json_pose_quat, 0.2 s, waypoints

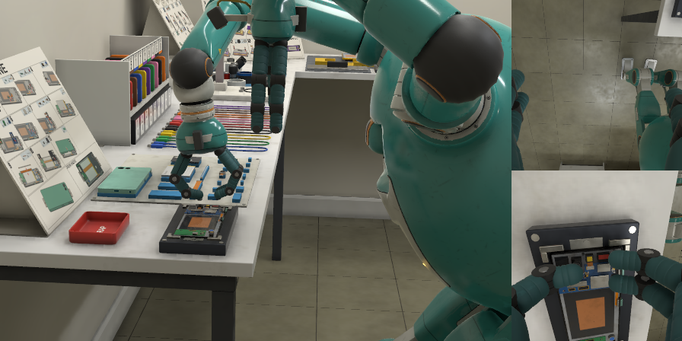R 449 23 802, -15 -1 -99, -99 -2 15, 21, tips 0 -20 130, 12 18 131, -12 17 130. L 321 382 1038, 0 0 -100, 0 -100 0, 126, tips 0 75 145, 12 -74 147, -12 -74 147. Base. Camera 250 1468 1251, 8 -96 -26, -100 -9 2
{"right": {"position": [0.449, 0.023, 0.802], "rotation": [0.054, 0.712, -0.698, -0.049], "gripper": 0.021, "thumb": [0.000, -0.020, 0.130], "index": [0.012, 0.018, 0.131], "middle": [-0.012, 0.017, 0.130]}, "left": {"position": [0.321, 0.382, 1.038], "rotation": [0.001, 1.000, 0.000, 0.001], "gripper": 0.126, "thumb": [0.000, 0.075, 0.145], "index": [0.012, -0.074, 0.147], "middle": [-0.012, -0.074, 0.147]}, "base": [0.000, 0.000, 0.000]}

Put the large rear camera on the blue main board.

{"right": {"position": [0.450, 0.012, 0.812], "rotation": [0.050, 0.686, -0.724, -0.047], "gripper": 0.020, "thumb": [0.000, -0.019, 0.130], "index": [0.012, 0.017, 0.131], "middle": [-0.012, 0.018, 0.130]}}
